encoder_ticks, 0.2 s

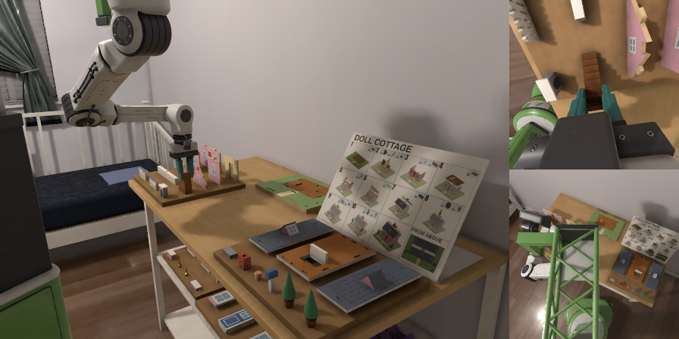R joints -94 59 105 101 -57 -83 -77, 651 212 890, 0 0 -100, 90 -43 0, 27. Torso joints 573. Base. Camera -341 -763 1314, 79 53 -29, 55 -84 -3
975,2719,3241,3192,1402,1103,1173,27,573,0,0,2048

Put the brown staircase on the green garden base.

975,2731,3227,3213,1389,1083,1163,0,573,0,0,2048
